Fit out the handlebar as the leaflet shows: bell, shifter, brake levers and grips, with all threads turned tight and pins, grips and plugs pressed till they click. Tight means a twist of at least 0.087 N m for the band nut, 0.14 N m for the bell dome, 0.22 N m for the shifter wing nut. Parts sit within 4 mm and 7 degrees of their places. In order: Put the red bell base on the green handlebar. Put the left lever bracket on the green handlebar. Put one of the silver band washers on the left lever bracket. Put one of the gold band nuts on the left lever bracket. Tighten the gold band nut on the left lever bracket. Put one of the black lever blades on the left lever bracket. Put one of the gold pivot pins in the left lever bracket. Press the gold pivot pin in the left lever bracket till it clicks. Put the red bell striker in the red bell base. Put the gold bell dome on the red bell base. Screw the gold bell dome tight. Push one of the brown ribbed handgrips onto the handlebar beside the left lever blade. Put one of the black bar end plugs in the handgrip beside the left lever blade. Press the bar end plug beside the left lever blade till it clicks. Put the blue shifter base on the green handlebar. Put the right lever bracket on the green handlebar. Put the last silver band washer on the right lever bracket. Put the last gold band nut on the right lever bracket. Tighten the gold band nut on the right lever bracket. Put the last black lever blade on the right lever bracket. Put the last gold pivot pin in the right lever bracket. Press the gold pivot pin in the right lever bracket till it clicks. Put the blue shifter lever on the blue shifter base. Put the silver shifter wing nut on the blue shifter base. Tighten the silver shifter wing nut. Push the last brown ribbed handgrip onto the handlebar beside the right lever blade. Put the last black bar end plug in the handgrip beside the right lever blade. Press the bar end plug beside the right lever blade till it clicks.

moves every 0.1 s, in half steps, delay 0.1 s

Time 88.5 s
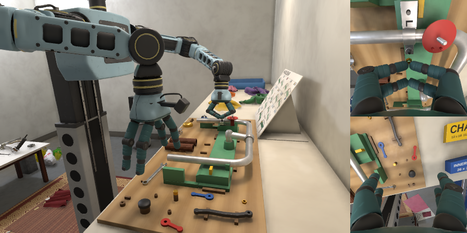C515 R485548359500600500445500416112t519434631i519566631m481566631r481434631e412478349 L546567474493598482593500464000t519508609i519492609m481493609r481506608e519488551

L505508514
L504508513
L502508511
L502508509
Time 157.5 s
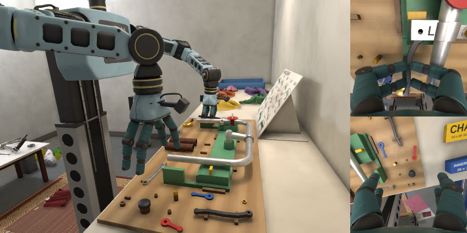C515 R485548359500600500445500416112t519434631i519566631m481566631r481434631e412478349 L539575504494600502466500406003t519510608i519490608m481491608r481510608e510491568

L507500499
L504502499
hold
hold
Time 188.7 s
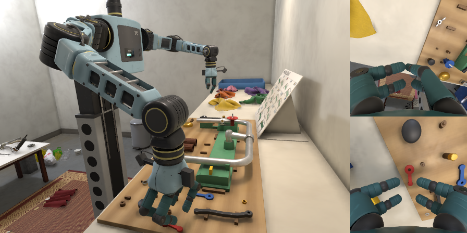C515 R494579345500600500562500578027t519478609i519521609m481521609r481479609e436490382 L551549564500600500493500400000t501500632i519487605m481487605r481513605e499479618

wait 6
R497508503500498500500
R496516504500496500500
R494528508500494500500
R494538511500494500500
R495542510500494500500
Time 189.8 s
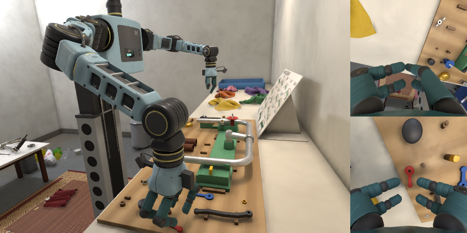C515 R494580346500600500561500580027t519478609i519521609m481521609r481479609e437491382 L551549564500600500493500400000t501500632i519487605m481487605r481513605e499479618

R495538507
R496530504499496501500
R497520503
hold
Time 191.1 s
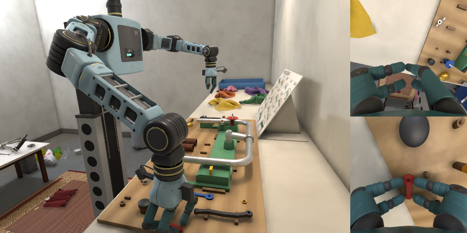C515 R493588347499600500558500582015t519484610i519516609m481515609r481485609e439494384 L551549564500600500493500400000t501500632i519487605m481487605r481513605e499479618

Ri500501500m500495500r500505500
Rm500495500r500505500
Rm500497500r500501500
Rt500503499i500496498m500497498r500503498
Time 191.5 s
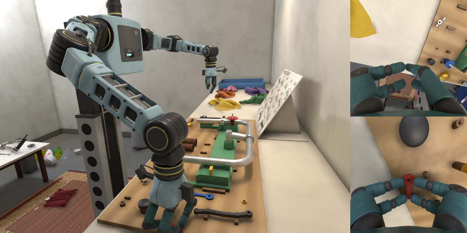C515 R493587347499600500558500582015t519485609i519515609m481510609r481490609e439494383 L551549564500600500493500400000t501500632i519487605m481487605r481513605e499479618

Rt500504498i500495497m500497497r500504497
Ri500494497m500496496
Rt500503498m500495496r500505496
Rt500504498i500494497m500494496r500506496
Ri500493496r500507496
Rt500505497m500493495r500507495
Ri500492495m500492495r500508495
hold
R499498501t500506496i500491494m500491493r500509493
R501490504500496500500
R505476512500486500500t500505497i500492495m500492494r500508494
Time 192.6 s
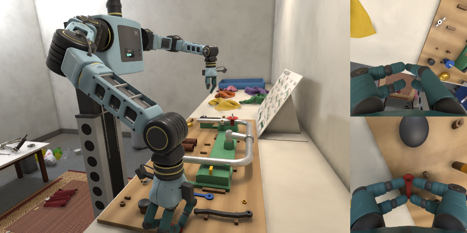C515 R493587347499600500558500582012t519486608i519514608m481510609r481490609e439494383 L551549564500600500493500400000t501500632i519487605m481487605r481513605e499479618

R513462529501470499500t500504498i500493496m500493496r500507496
R522448548501448499500
R531438564501430499500t500505497m500493495r500507495
R536432575500416500500i500492495m500492494r500508494
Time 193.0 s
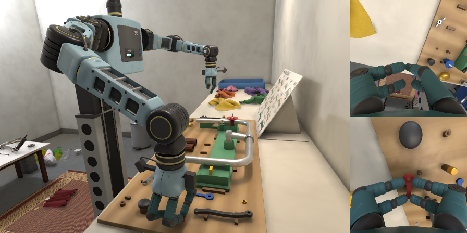C515 R495582350500600500546500589012t519486608i519514608m481509609r481490609e436491382 L551549564500600500493500400000t501500632i519487605m481487605r481513605e499479618

R540428582500408500500t500506496i500490494m500491493r500509493e490466492
R542426584500404500500i500490493r500510493
R543426585501404501500
R541426587501404501500
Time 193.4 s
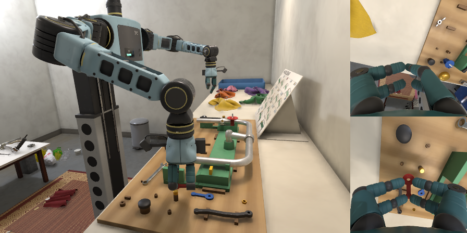C515 R501571363500600499500501600011t519486608i519514609m481509609r481490609e433486381 L551549564500600500493500400000t501500632i519487605m481487605r481513605e499479618

R541428587501404501500
R541428587503404500500
R543434585503402500500
R543444588501400501500
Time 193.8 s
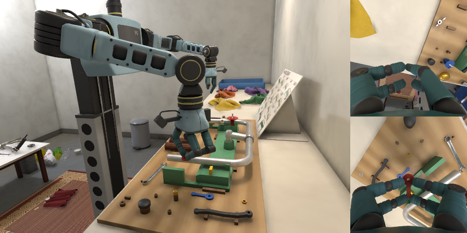C515 R508559376500600499450501587011t519486608i519514609m481509609r481490609e435483381 L551549564500600500493500400000t501500632i519487605m481487605r481513605e499479618

R545460591500398500500
R545476594500396500500e550492511
R547488596501394499500
R547496596501392501500
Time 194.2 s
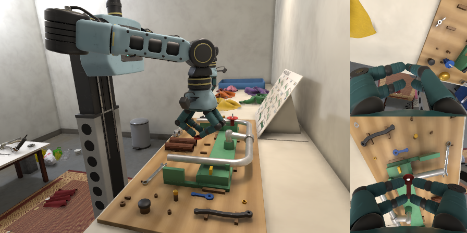C515 R516552390500600499412500547011t519486608i519514609m481509609r481490609e441482382 L551549564500600500493500400000t501500632i519487605m481487605r481513605e499479618

R547500596501392501500
R547500596500390500500
R548500597501390499500
R547500598501390499500
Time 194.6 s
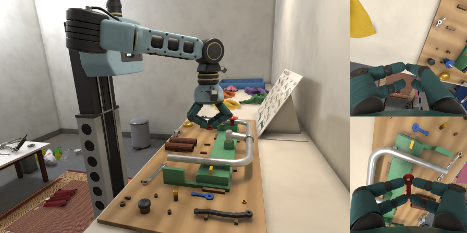C515 R523551405499600499401499489011t519486608i519514609m481509609r481490609e451482385 L551549564500600500493500400000t501500632i519487605m481487605r481513605e499479618

R548502597501392499500
R547502596501392499500
R547502596501392499500
R547502596501392499500
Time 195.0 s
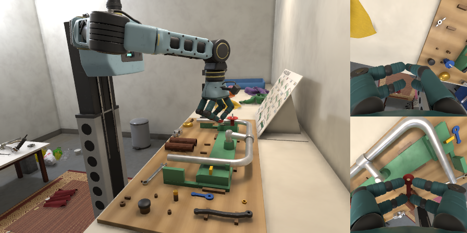C515 R531551421500600499424499435011t519486608i519514609m481509609r481490609e462483391 L551549564500600500493500400000t501500632i519487605m481487605r481513605e499479618

R547506598501390499500 L497500500
R547510598501390499500
R548516597501390499500e568500571
R547522596501392499500e565504576
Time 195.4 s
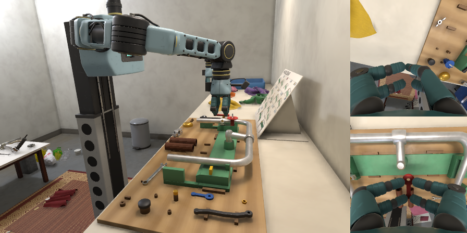C515 R539552436500600500474500403011t519486608i519514609m481509609r481490609e473484400 L551549564500600500493500400000t501500632i519487605m481487605r481513605e499479618

R547524596501392499500
R547528596501392499500
R548528597501390499500
R548528597500390497500
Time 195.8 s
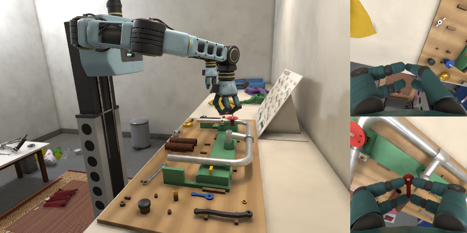C515 R547555452499600500533500406011t519486608i519514609m481509609r481490609e483485413 L551549564500600500493500400000t501500632i519487605m481487605r481513605e499479618

R547528596500392497500
R544526593502396496500
R538524580503408497500
R530520562501428499500
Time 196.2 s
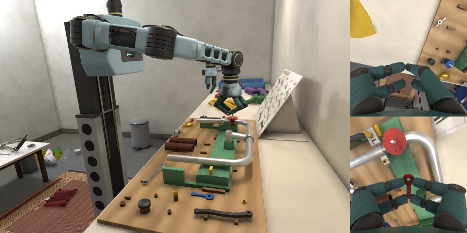C515 R554559467499600500580501441011t519486608i519514609m481509609r481490609e490488430 L551549564500600500493500400000t501500632i519487605m481487605r481513605e499479618

R519514542500452497500
R510506523500474497500
Rt500505497i500491494m500492494r500508494
Rt500504497i500493495m500494495r500507495
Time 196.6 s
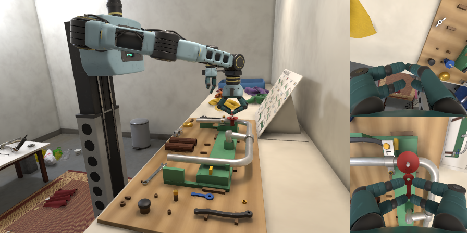C515 R559562475499600500595501470011t519486608i519514609m481509609r481490609e492490442 L551549564500600500493500400000t501500632i519487605m481487605r481513605e499479618

hold
hold
hold
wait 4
R497502497
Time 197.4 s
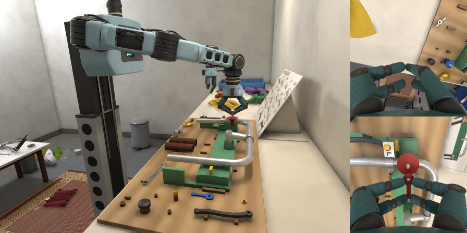C515 R559562476500600500596500471011t519486608i519514609m481510609r481490609e492490443 L551549564500600500493500400000t501500632i519487605m481487605r481513605e499479618

R496502496
hold
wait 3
R499502501
R498502504
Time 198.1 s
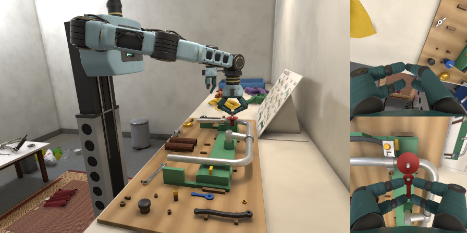C515 R559562475500600500596500471011t519486608i519514609m481510609r481490609e492490442 L551549564500600500493500400000t501500632i519487605m481487605r481513605e499479618

R499504511500502500500
R501504516
R502506520500504500500
R502506520501504499500
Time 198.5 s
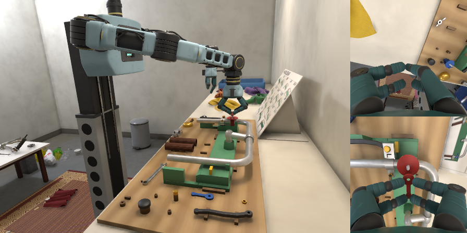C515 R559562477500600500596500470011t519486608i519514609m481510609r481490609e492490444 L551549564500600500493500400000t501500632i519487605m481487605r481513605e499479618

R501508518501504499500
R499508511
R498508507
R499508501
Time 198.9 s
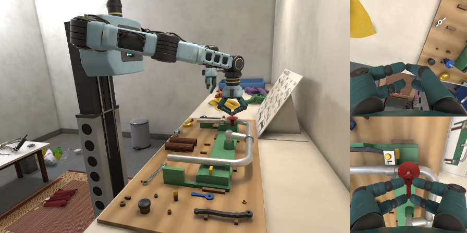C515 R560564480500600501595500469011t519486608i519514609m481510609r481490609e492491448 L551549564500600500493500400000t501500632i519487605m481487605r481513605e499479618

R499510501
R499512499
R499516499t500504498
R497516500
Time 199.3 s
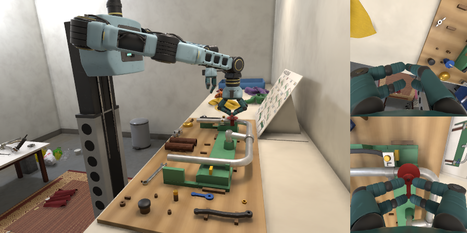C515 R560565480500600501595500468011t519486608i519514608m481510609r481490609e491492450 L551549564500600500493500400000t501500632i519487605m481487605r481513605e499479618

R496516498
R496516498
R497512497
R499510499
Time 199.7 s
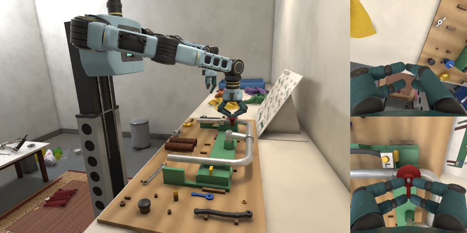C515 R560567480500600501595500468011t519486608i519514608m481510609r481490609e491493451 L551549564500600500493500400000t501500632i519487605m481487605r481513605e499479618

hold
R497504500
hold
hold
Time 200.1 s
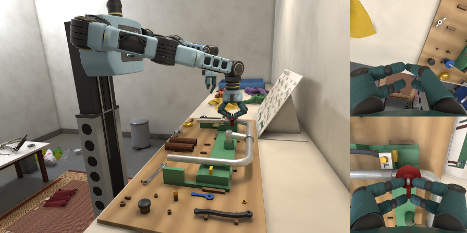C515 R560568480500600501595500468011t519486608i519514608m481510609r481490609e491493453 L551549564500600500493500400000t501500632i519487605m481487605r481513605e499479618

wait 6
Rt500502499i500496498m500497498r500503498
Rt500501500i500501500m500500501r500501500
Rt500498500i500502500m500502500r500498500
Rt500495500i500505500m500505500r500495500
Rt500493500i500506500m500511500r500489500
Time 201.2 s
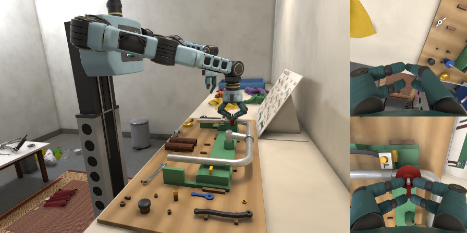C515 R560569480500600501595500468014t519485609i519515608m481510609r481490609e491493453 L551549564500600500493500400000t501500632i519487605m481487605r481513605e499479618

Rm500509500
hold
hold
hold
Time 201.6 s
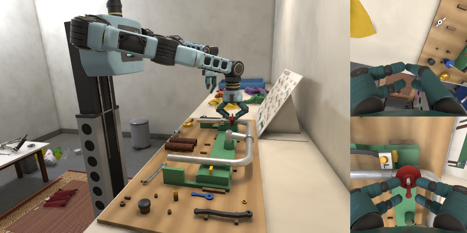C515 R560569480500600501595500468025t519479609i519520609m481520609r481480609e491493453 L551549564500600500493500400000t501500632i519487605m481487605r481513605e499479618

hold
R496492498
R496482498
R496468498
R497456500
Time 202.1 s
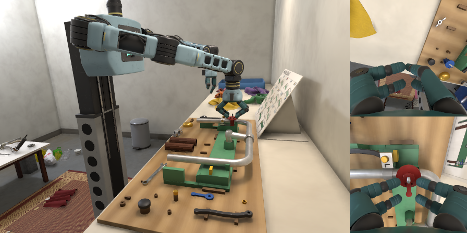C515 R560567480500600501595500468025t519479609i519520609m481520609r481479609e491493451 L551549564500600500493500400000t501500632i519487605m481487605r481513605e499479618

R499456499
R497464500
R497478497
hold
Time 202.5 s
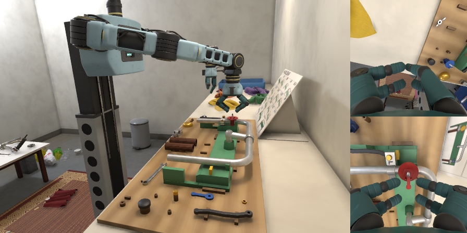C515 R560560480500600501595500468025t519479609i519520609m481520609r481479609e492490448 L551549564500600500493500400000t501500632i519487605m481487605r481513605e499479618

hold
R497498500
hold
hold
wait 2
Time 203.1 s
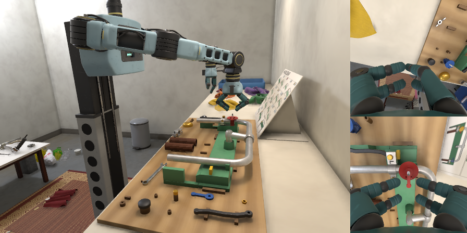C515 R560559480500600501595500468025t519479609i519520609m481520609r481479609e492489447 L551549564500600500493500400000t501500632i519487605m481487605r481513605e499479618

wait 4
Lt501503501i500499503m500498503r500502503
Lt505520505i500488515m500488515r500512515
Lt510541505i500469525m500468525r500532525
Lt513553500i500457522m500457522r500543522
Lt510543495i500462512m500462512r500538512
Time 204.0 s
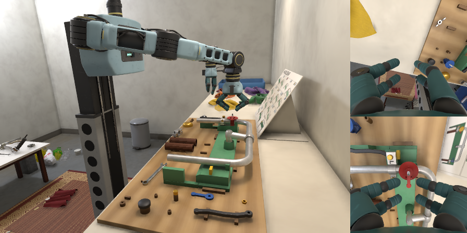C515 R560559480500600501595500468025t519479609i519520609m481520609r481479609e492489447 L551549564500600500493500400044t508529638i519469625m481468625r481532625e499479618

Lt506528493
Lt504513495i500486499m500486499r500514499
Lr500507499
Lt502502499
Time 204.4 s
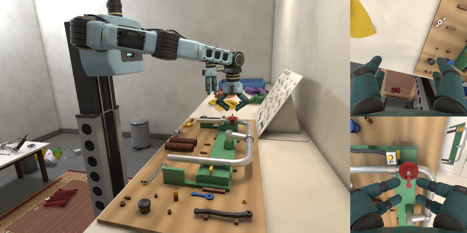C515 R560559480500600501595500468025t519479609i519520609m481520609r481479609e492489447 L551549564500600500493500400112t517565631i519436631m481436632r481564632e499479618

R492500491500504500500 L495502494500496500500t501489500i500512500m500512500r500489500
R484498479500512500500 L487504485500492500500t501488500i500512500m500512500
R467496457500524500500 L473508470500482500500t500489500i500511500m500511500r500489500
R447494430500540500500 L458512451500470500500t500489499i500510499m500510499r500490499
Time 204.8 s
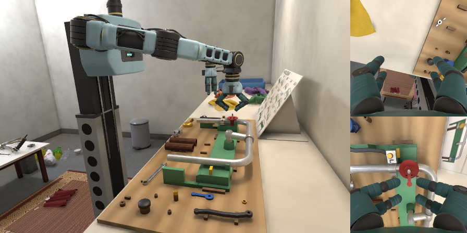C515 R559559479500600501594500465025t519479609i519520609m481520609r481479609e492489445 L550549563500600500496500400094t519555631i519445632m481444632r481556632e499479618

R426490408500552500500 L443514435501460499500t500489500i500511500m500511500r500490500
R413488390501562501500 L434516425501454499500t500488500i500511500m500511500r500489500
R405486381500568503500 L429518419500450500500t500495500i500511500m500512500r500489500
R404486377500570503500 L427520417499448499500t500495500i500504500m500504500r500491500e534512472
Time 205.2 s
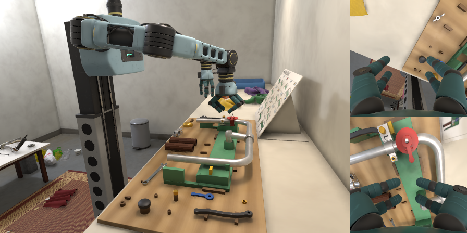C515 R549558465502600500580499441025t519479609i519520609m481520609r481479609e488487424 L542551553500600501517501401069t519542631i519456631m481456631r481544632e501480616

R402488375500572503500 L427520417497448500500t500496500i500504500m500504500r500496500e538512465
R402488375500572503500 L427520417499448501500i500505500m500504500r500496500
R402486375501572504500 L427520417499448501500t500487498i500521497m500521497r500481497
R402486375501572504500 L426520416500446500500t500495499i500507499m500507499r500492499
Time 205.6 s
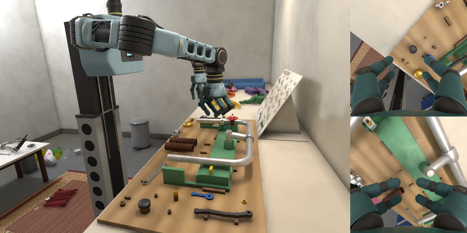C515 R534555445502600500552499415025t519479609i519520609m481520609r481479609e475484402 L531554540500600500544500410058t519537631i519463631m481463631r481537631e506482612

R404486377500572503500 L426520416500446500500t500502500i500497500m500497500r500503500
R404488377500572503500 L427520417500446500500
R404488377500570503500 L430524420499450501500
R404488377500570503500 L435530426497452500500i500497500
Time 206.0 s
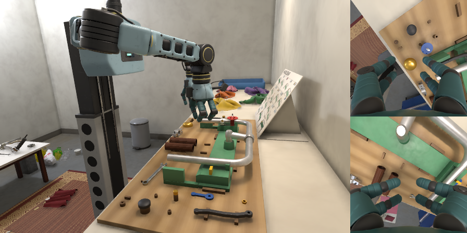C515 R519553426501600501515501401025t519479609i519520609m481520609r481479609e457482388 L520557527500600501568500427055t519536631i519465631m481465631r481535631e514487603

R404488377500572503500 L445542439499460501500e530536435
R404486377500572503500 L460558456499472499500
R405486381498570504500 L476564473500484500500
R409488386497568503500 L486558488
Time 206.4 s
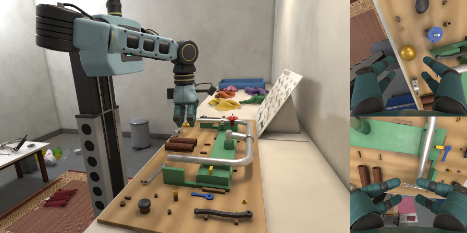C515 R505551406501600501477501403025t519479609i519520609m481520609r481479609e436480381 L512564517500600501582500442057t519537631i519463631m481463631r481536631e519493592

R421490402499558501500 L494544497
R438492424499546501500
R458494449499530501500
R476498471499518501500
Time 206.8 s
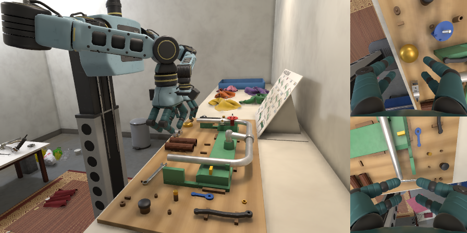C515 R493549391501600500449501414025t519479609i519520609m481520609r481479609e419478380 L511571516500600501583501444057t519537631i519463631m481463631r481536631e520497589

hold
hold
hold
hold
hold
